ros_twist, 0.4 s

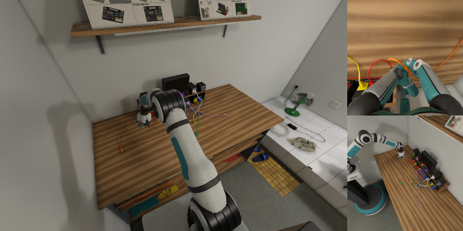R 746 76 81, 15 12 -98, 75 64 20, 26, tips 0 28 99, 9 -3 147, 11 14 147, -11 14 148, -9 -3 148. Base. Camera 19 153 835, 67 -30 -68, -41 -91 0

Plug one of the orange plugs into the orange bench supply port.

twist: {linear: {x: 0.055, y: -0.122, z: 0.001}, angular: {x: 0.06, y: -0.10, z: -0.61}}
gripper: {position: 0.012}
thumb: {thumb_x: 0.000, thumb_y: 0.000, thumb_z: 0.000}
index: {index_x: 0.000, index_y: 0.000, index_z: 0.000}
middle: {middle_x: 0.000, middle_y: 0.000, middle_z: 0.000}
ring: {ring_x: 0.000, ring_y: 0.000, ring_z: 0.000}
little: {little_x: 0.000, little_y: 0.000, little_z: 0.000}
cmd_vel: {linear: {x: 0.000, y: 0.000}, angular: {z: 0.000}}
